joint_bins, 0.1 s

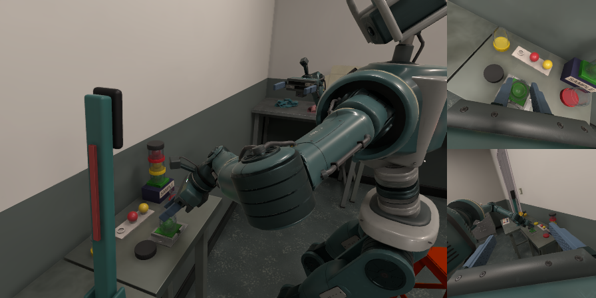R joints 24 20 7 130 -74 85 -25, 346 -98 1163, 5 100 -7, 100 -5 -1, 110. L joints 28 85 -54 127 -156 69 94, 415 433 892, 56 38 -73, 56 -83 0, 37. Torso joints 402. Base. Camera -34 788 1301, 56 -74 -38, -79 -62 4

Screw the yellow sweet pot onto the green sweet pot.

128 128 128 128 128 128 128 255 128 129 129 128 131 127 129 100 128 128 128 128
